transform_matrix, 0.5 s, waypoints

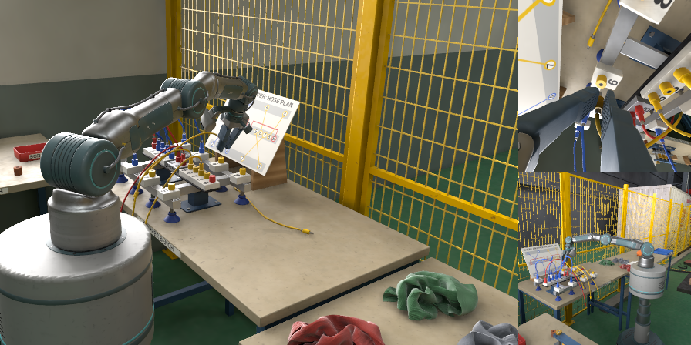R 606 577 1028, -16 38 -91, -96 -27 5, 11. Base. Camera -117 -1101 1599, 44 83 -34, 89 -45 4
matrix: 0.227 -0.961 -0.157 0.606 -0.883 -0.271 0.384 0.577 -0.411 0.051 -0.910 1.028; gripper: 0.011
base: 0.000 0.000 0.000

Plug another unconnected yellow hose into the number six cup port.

matrix: 0.227 -0.962 -0.153 0.610 -0.883 -0.270 0.385 0.577 -0.412 0.047 -0.910 1.021; gripper: 0.000
